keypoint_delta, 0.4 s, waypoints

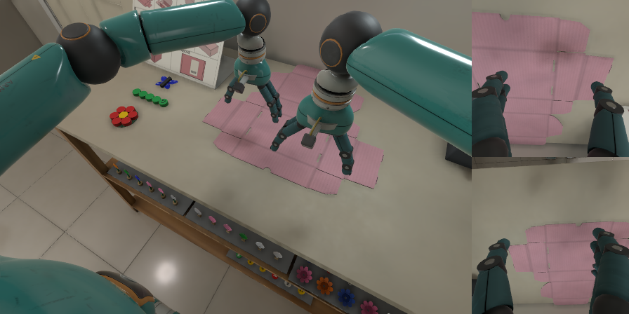R 134 407 293, 0 100 -1, -87 0 49, 126, tips 0 -75 146, 12 74 147, -12 74 147. L 24 457 494, 1 100 0, -88 1 48, 126, tips 0 75 145, 12 -74 147, -12 -74 147. Base. Camera 1320, -4 81 58, 100 4 0

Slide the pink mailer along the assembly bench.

R559534585501500502501501502 L500499500 B501500500
